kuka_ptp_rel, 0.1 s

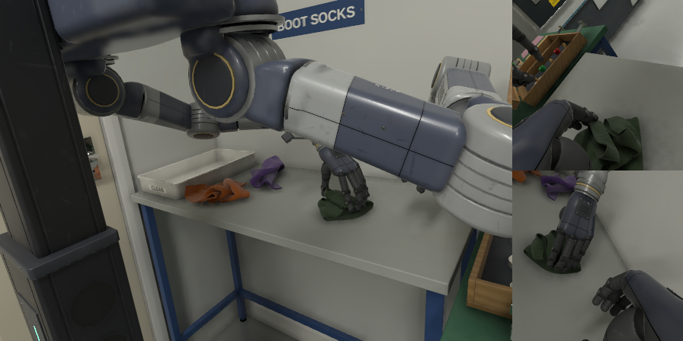R joints 84 72 -84 100 90 -65 -29, 455 -321 123, 0 0 -100, 76 65 1, 46, tips 15 16 124, 21 78 125, 4 77 125, -13 78 122, -27 80 109. L joints -5 69 -74 45 99 -72 -72, 488 -128 36, 0 0 -100, 40 92 1, 96, tips 15 13 123, 21 -102 125, 4 -107 125, -12 -107 122, -28 -105 102. Torso joints 605. Base. Camera -247 -522 384, 71 64 -29, 64 -76 -11

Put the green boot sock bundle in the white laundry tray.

R: PTP_REL {A1 -0.02, A2 0.07, A3 0.07, A4 0.03, A5 0.05, A6 -0.05, A7 0.06}
R: GRIP(46.4)
L: PTP_REL {A1 -0.37, A2 -0.64, A3 -0.03, A4 -0.98, A5 -0.02, A6 0.48, A7 -0.96}
